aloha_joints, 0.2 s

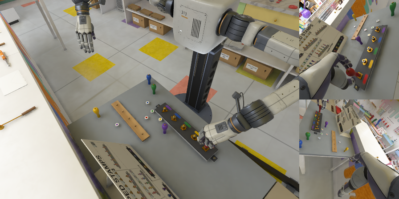R joints -39 117 42 97 129 -55 -32, 540 -319 1113, 0 0 -100, 65 76 0, 96, tips 15 -12 123, 21 106 124, 4 106 125, -13 107 122, -28 104 102. L joints 106 84 -114 101 109 -49 -33, 501 408 960, -1 1 -100, -75 67 1, 32, tips 15 -23 124, 24 -71 125, 6 -70 125, -10 -40 66, -21 -39 59. Torso joints 695. Base. Camera 885 500 1638, -42 -48 -77, -71 70 -5
[1.844, 1.461, -1.985, 1.764, 1.906, -0.862, -0.577, 0.34, 0.015, -0.023, 0.124, 0.024, -0.071, 0.125, 0.006, -0.070, 0.125, -0.010, -0.040, 0.066, -0.021, -0.039, 0.059, -0.673, 2.037, 0.729, 1.697, 2.252, -0.954, -0.558, 1.00, 0.015, -0.012, 0.123, 0.021, 0.106, 0.124, 0.004, 0.106, 0.125, -0.013, 0.107, 0.122, -0.028, 0.104, 0.102, 0.695, 0.000, 0.000, 0.000]

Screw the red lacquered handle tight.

[1.849, 1.507, -1.982, 1.904, 1.535, -0.800, 0.017, 0.34, 0.015, -0.023, 0.124, 0.024, -0.070, 0.125, 0.006, -0.070, 0.125, -0.010, -0.040, 0.066, -0.021, -0.039, 0.059, -0.674, 2.038, 0.728, 1.697, 2.252, -0.954, -0.558, 1.00, 0.015, -0.012, 0.123, 0.021, 0.106, 0.124, 0.004, 0.106, 0.125, -0.013, 0.107, 0.122, -0.028, 0.104, 0.102, 0.695, 0.000, 0.000, 0.000]
